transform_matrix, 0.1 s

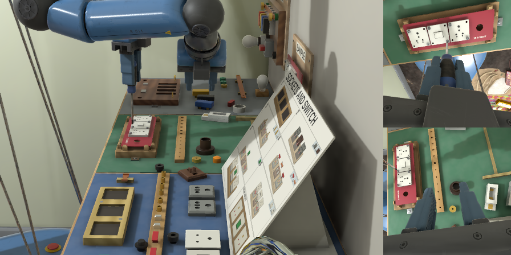R 509 -175 180, 0 67 -75, 100 0 -1, 37. L 350 -39 154, 0 0 -100, -35 -94 0, 22. Base. Camera 487 -1382 510, 0 94 -34, 100 0 1
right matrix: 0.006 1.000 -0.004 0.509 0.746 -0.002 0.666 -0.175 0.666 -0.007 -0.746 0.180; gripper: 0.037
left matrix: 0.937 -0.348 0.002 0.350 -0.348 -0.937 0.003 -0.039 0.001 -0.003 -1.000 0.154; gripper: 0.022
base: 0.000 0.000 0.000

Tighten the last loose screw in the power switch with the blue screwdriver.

right matrix: 0.006 1.000 -0.004 0.510 0.745 -0.002 0.667 -0.175 0.667 -0.007 -0.745 0.180
left matrix: 0.989 0.151 0.000 0.350 0.151 -0.989 0.004 -0.038 0.001 -0.003 -1.000 0.153; gripper: 0.000
